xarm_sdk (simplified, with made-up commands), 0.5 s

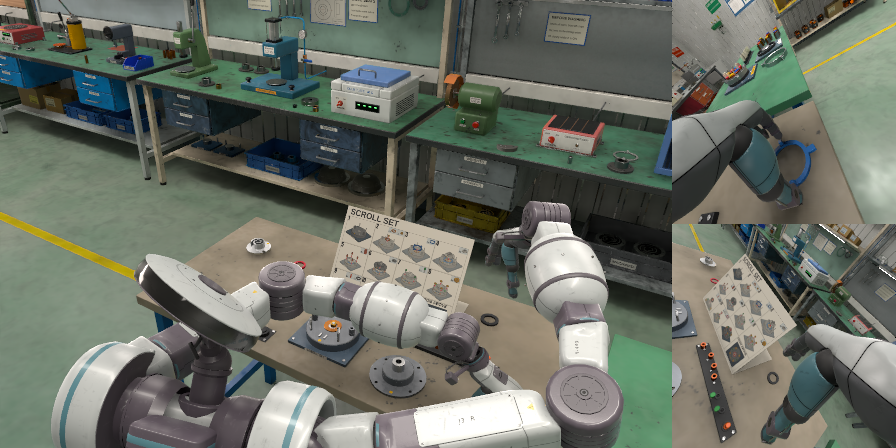R 733 -523 274, -1 0 -100, 92 39 -1, 119, tips 21 -14 152, 33 128 154, 9 130 155. L 466 -556 28, 0 0 -100, 4 100 0, 64, tips 21 0 153, 22 -116 155, 8 -54 93. Base. Camera -525 -457 1104, 83 25 -50, 29 -96 0
right.set_servo_cartesian([733.3, -523.0, 274.3, -179.5, 0.0, 112.7])
right.set_gripper_position(850)
right.move_thumb(21.3, -13.5, 151.7)
right.move_index(33.2, 127.5, 154.4)
right.move_middle(9.1, 130.5, 154.6)
left.set_servo_cartesian([466.4, -555.9, 27.8, -179.7, -0.2, 177.8])
left.set_gripper_position(458)
left.move_thumb(21.2, -0.4, 152.9)
left.move_index(21.7, -115.8, 154.8)
left.move_middle(8.4, -54.1, 92.8)
base.move(0.0, 0.0, 0.0)

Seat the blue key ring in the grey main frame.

right.set_servo_cartesian([733.4, -522.8, 274.4, -179.5, 0.0, 112.7])
right.set_gripper_position(728)
right.move_thumb(21.3, 0.7, 153.0)
right.move_index(34.1, 118.6, 154.7)
right.move_middle(9.1, 121.2, 154.6)
left.set_servo_cartesian([466.5, -555.8, 27.9, -179.7, -0.2, 177.8])
left.set_gripper_position(395)
left.move_thumb(21.2, -7.4, 153.9)
left.move_index(21.7, -111.8, 154.8)
left.move_middle(8.4, -54.1, 92.9)
base.move(-0.1, -0.2, 0.0)
